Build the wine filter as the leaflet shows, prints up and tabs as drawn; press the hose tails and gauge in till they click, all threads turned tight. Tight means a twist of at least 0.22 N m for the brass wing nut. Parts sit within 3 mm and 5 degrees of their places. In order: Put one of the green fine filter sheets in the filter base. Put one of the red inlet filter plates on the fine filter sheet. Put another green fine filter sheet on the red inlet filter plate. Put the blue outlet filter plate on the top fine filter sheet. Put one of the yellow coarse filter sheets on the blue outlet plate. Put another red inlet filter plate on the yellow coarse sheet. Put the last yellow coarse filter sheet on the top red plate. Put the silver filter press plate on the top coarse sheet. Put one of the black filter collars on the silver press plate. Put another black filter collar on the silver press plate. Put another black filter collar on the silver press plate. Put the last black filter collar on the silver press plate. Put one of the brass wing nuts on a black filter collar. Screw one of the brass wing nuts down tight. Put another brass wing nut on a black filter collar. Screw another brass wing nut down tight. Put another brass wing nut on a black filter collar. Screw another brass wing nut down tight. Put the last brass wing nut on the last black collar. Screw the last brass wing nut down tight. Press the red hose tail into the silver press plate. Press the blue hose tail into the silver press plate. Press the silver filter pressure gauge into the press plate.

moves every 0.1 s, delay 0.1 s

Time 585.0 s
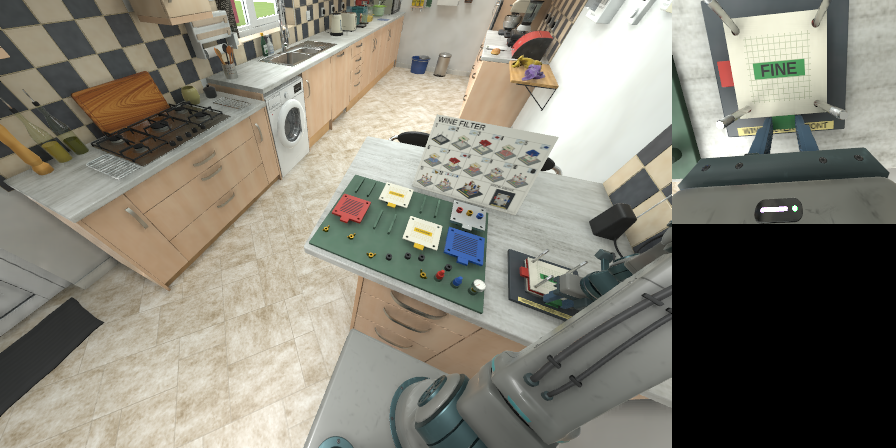C549 R656657314508598516590499457033e595536280

hold
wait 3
R500492500
R497485501
R488483504
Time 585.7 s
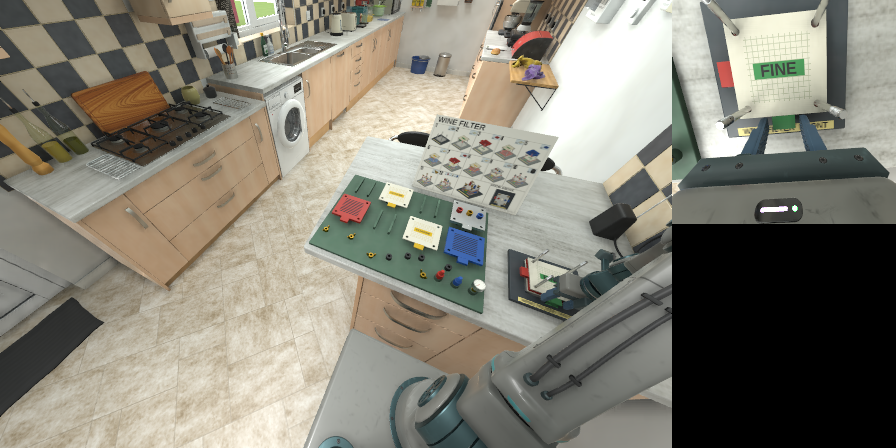C549 R656655314508598516590499457044e593535280

R476487508
R464492513
R454497516500500500504
R449499519
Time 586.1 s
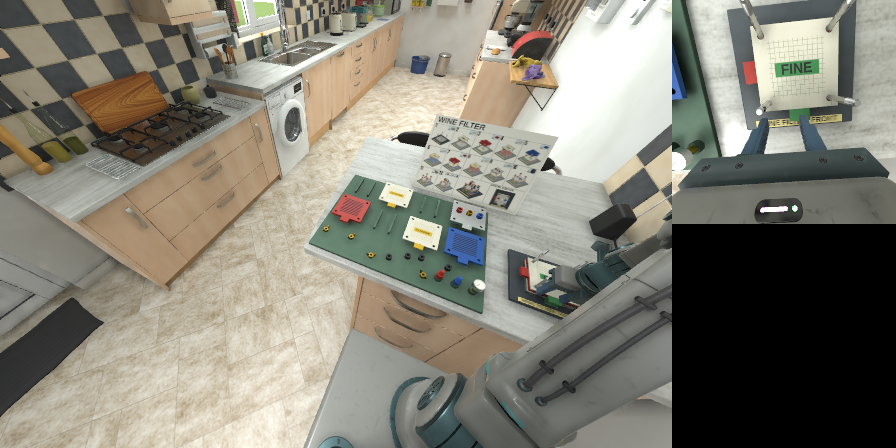C549 R645650318508598516590499457044e584530279

R450500522
R452499525500501501500
R454500528e474496510
R457499532
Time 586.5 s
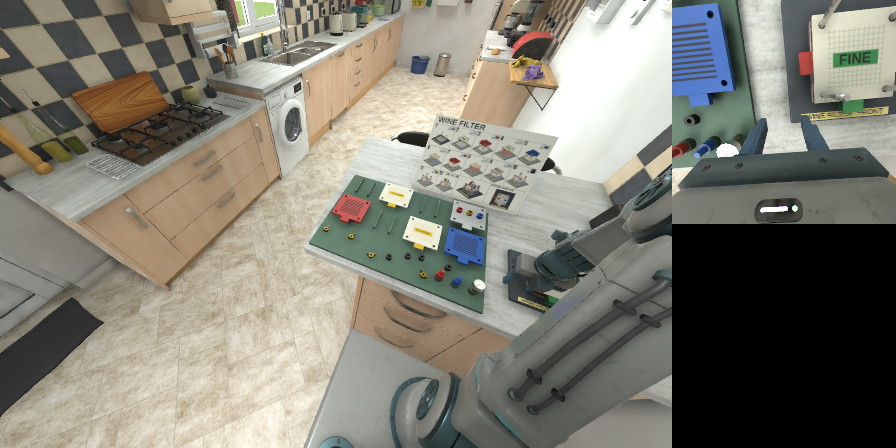C549 R626650327508598516590500456048e573527281

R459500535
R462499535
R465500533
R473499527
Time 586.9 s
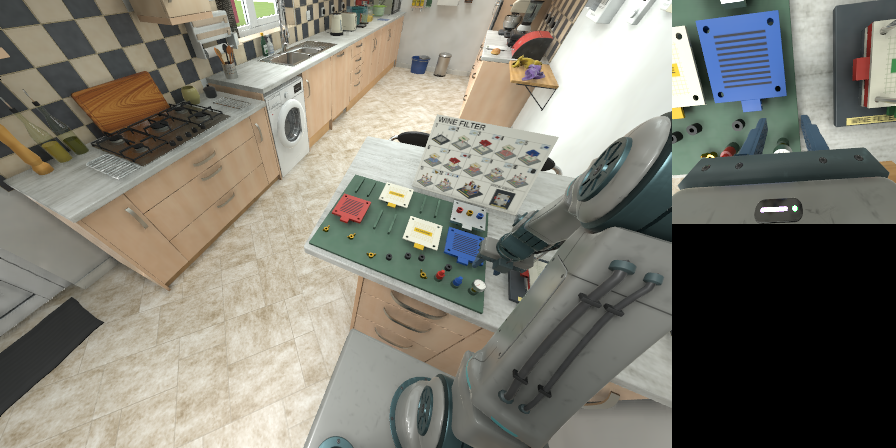C549 R609650340508598516590500456048e565528287

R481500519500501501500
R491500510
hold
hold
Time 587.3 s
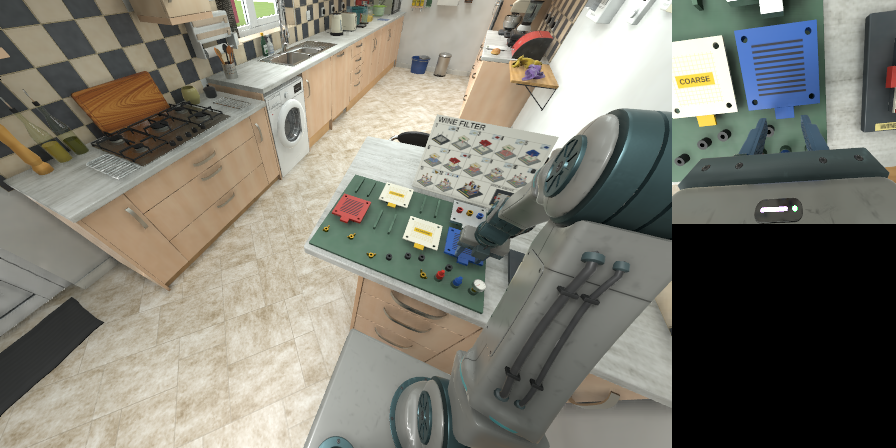C549 R603650347508598516589500455048e563529289

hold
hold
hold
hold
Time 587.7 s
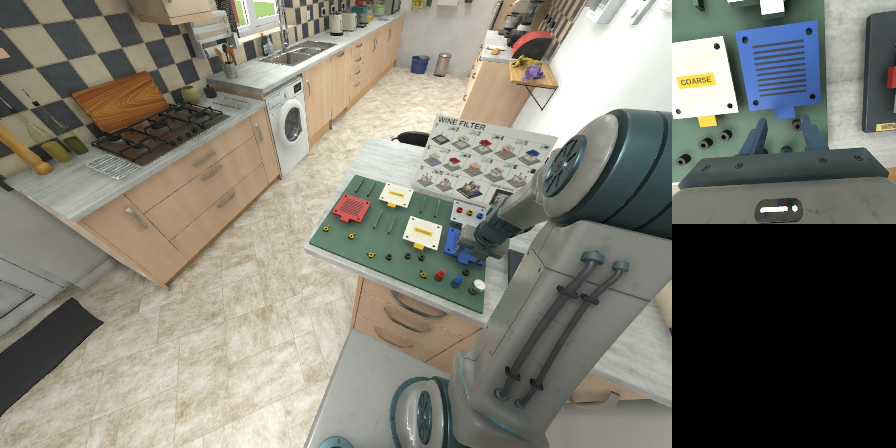C549 R603650347507598516589500455048e563529289

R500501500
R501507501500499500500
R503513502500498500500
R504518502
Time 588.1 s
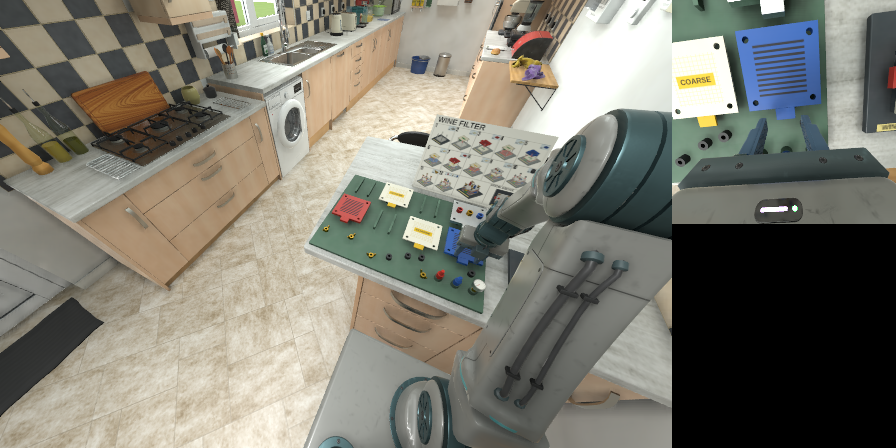C549 R603652347507598516590500456048e564530291

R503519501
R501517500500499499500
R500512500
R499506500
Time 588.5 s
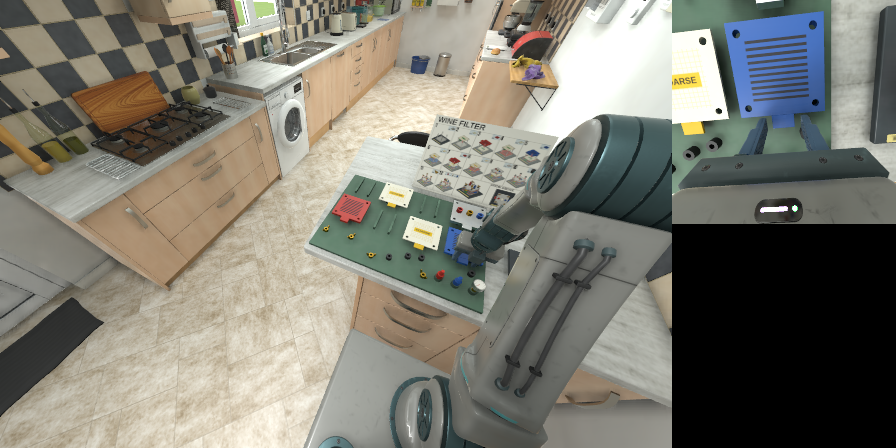C549 R604659348508598516590500457048e567532295

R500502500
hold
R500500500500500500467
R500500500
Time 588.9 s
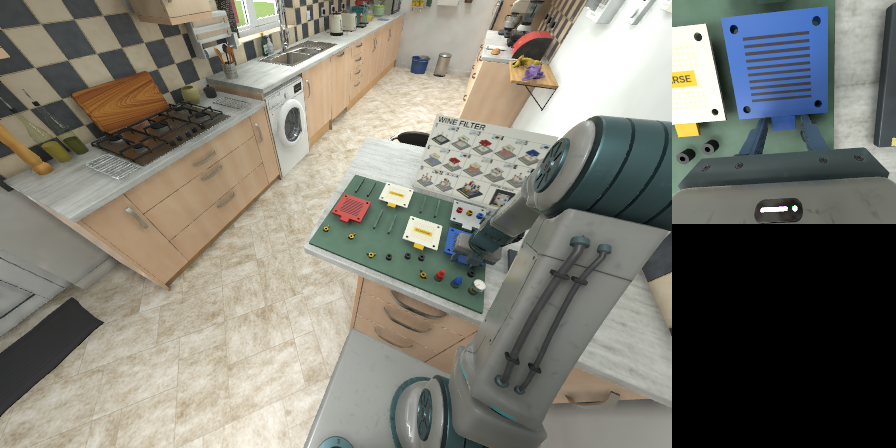C549 R604660348508598516591500457047e567533295

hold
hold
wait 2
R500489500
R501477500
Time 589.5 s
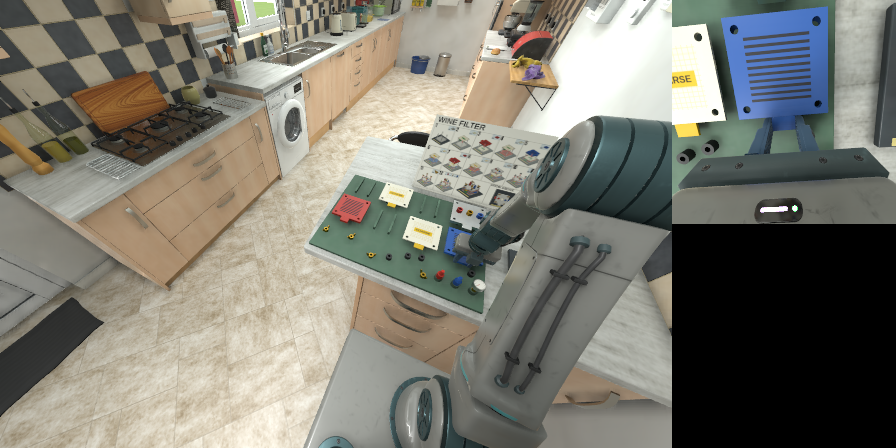C549 R604659348508598516591500458031e566532294

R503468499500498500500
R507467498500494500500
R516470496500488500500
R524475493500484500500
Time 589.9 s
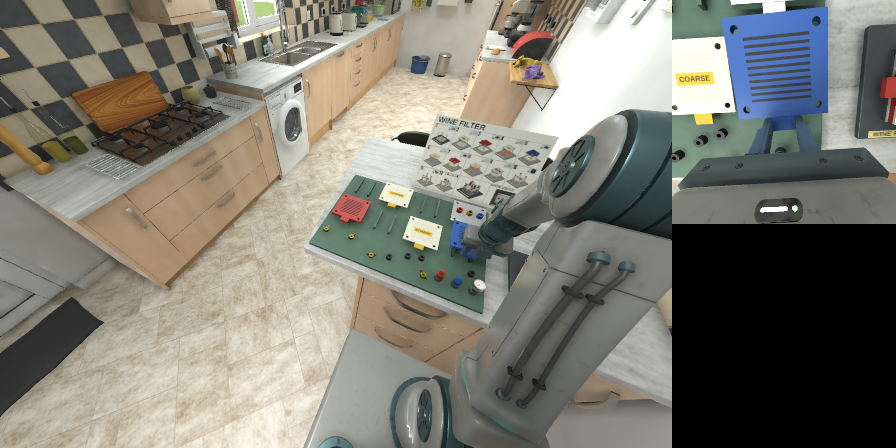C549 R607646347506598516594500465031e565528287

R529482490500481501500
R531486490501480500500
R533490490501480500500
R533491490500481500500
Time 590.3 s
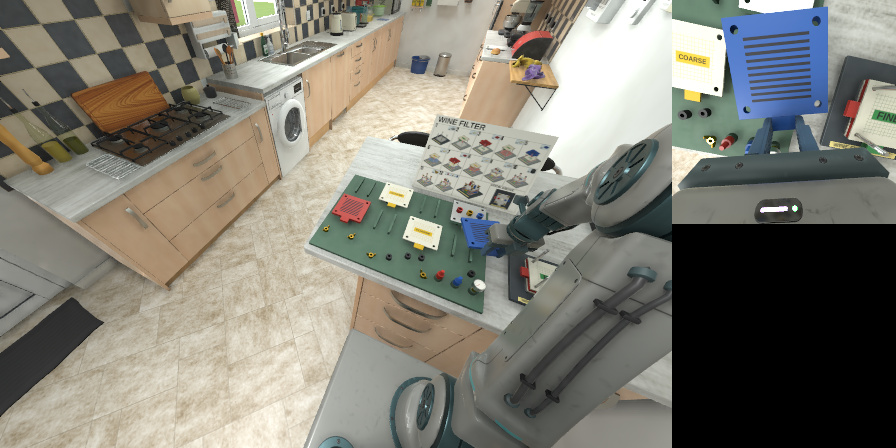C549 R619640343501598518600500492031e572527282

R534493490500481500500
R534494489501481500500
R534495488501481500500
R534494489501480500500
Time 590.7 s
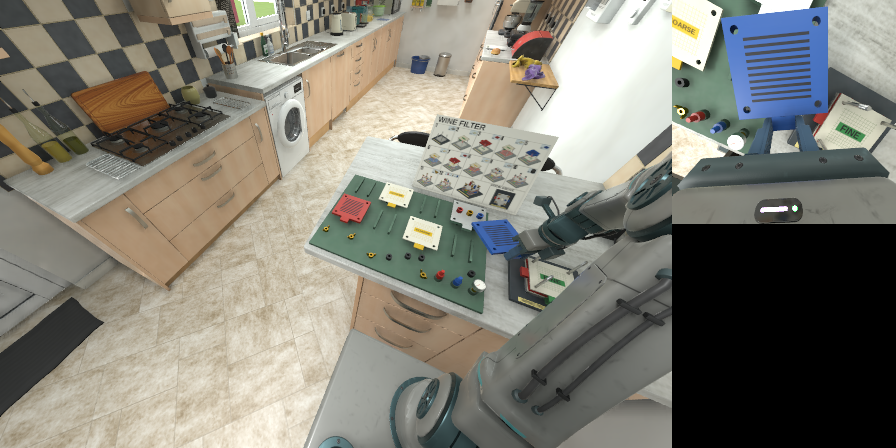C549 R632638339496598517598500518031e580530281

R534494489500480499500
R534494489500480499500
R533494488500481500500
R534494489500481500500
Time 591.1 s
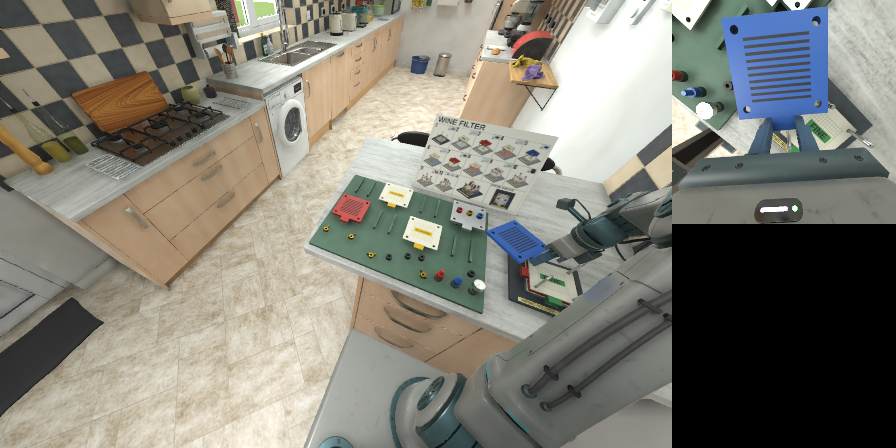C549 R646635334492598516589500545031e589533280

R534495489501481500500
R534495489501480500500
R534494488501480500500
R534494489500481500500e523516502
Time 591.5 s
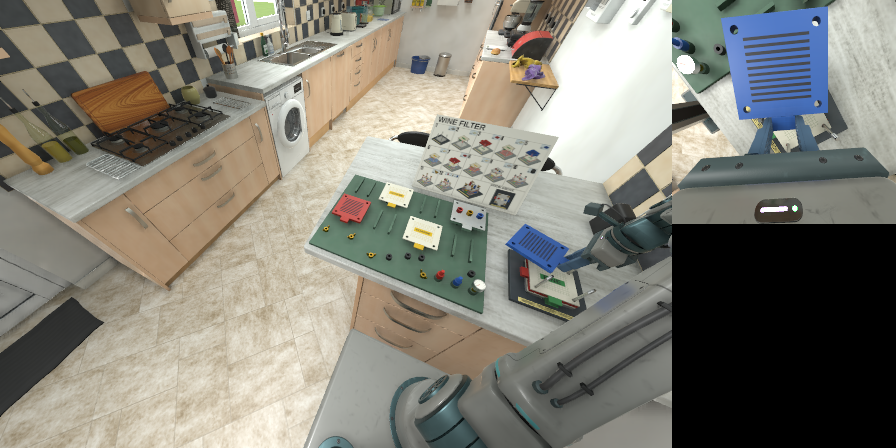C549 R660633330488598513573500568031e599539279

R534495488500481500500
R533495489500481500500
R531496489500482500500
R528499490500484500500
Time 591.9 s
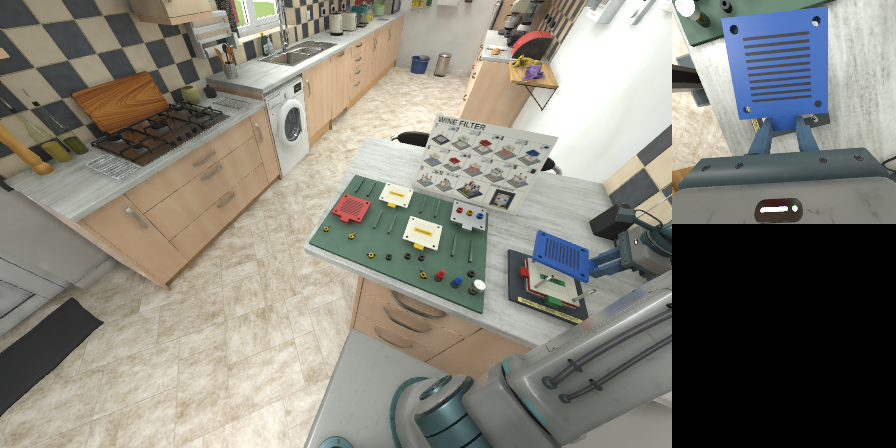C549 R673631325485598509553500585031e609546280

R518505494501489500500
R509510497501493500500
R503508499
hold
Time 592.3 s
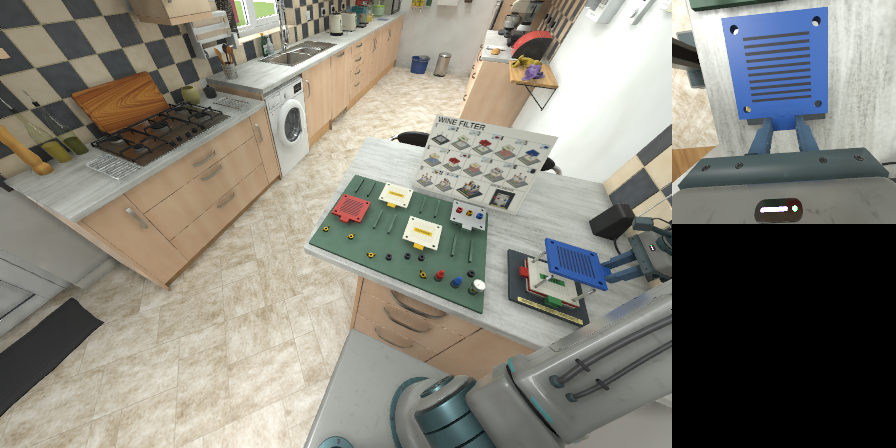C549 R678634323484598508543500590031e614551279

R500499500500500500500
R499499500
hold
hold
